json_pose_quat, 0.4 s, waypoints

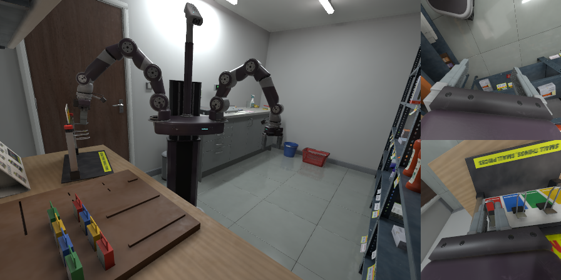R 57 -584 205, 4 -13 -99, 96 29 0, 21. L 322 432 116, 0 0 -100, 0 100 0, 94. Base. Camera 1216 -254 438, -91 31 -28, 30 95 7
{"right": {"position": [0.057, -0.584, 0.205], "rotation": [0.054, 0.593, 0.802, -0.039], "gripper": 0.021}, "left": {"position": [0.322, 0.432, 0.116], "rotation": [0.001, 0.000, -1.000, 0.000], "gripper": 0.094}, "base": [0.000, 0.000, 0.000]}

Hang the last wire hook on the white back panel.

{"right": {"position": [0.061, -0.592, 0.202], "rotation": [0.056, 0.593, 0.802, -0.040], "gripper": 0.000}}
